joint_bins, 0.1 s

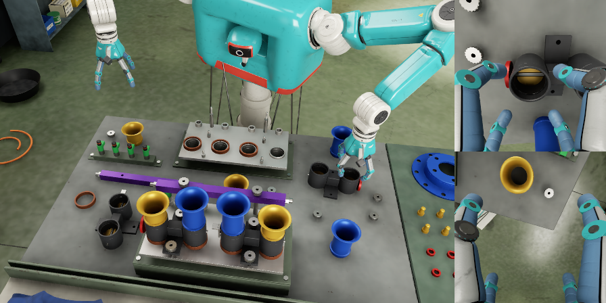R joints 97 67 -84 106 -75 84 -33, 450 -248 220, 1 0 -100, 2 -100 0, 126, tips 0 -73 123, 72 0 123, 0 72 123, -72 0 123. L joints 48 118 -78 132 -88 53 4, 241 490 86, -1 -1 -100, 92 -39 -1, 71, tips 0 42 123, 43 0 123, 0 -42 123, -42 0 123. Torso joints 432. Base. Camera 1107 670 916, -58 -43 -69, -59 80 0

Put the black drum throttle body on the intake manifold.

128 128 128 128 128 128 128 255 128 128 128 128 128 128 128 128 128 128 128 128 127 126 127 127 126 127 129 146 128 128 128 128 128 128 128 128 128 128 128 128 128 128 128 128
